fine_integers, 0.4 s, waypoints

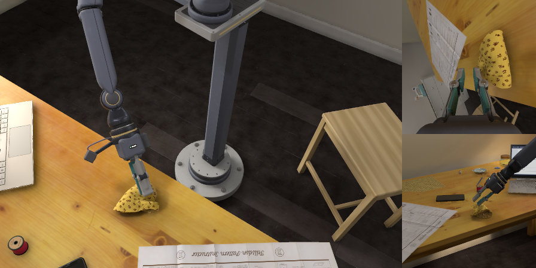R 590 216 78, 25 69 -68, -17 -66 -73, 18. Camera 855 572 827, -50 -38 -77, -66 75 6
58978,21571,7799,-23094,3250,-2050,1840

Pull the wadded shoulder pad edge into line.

59779,19744,7830,-25079,11622,-1008,5262
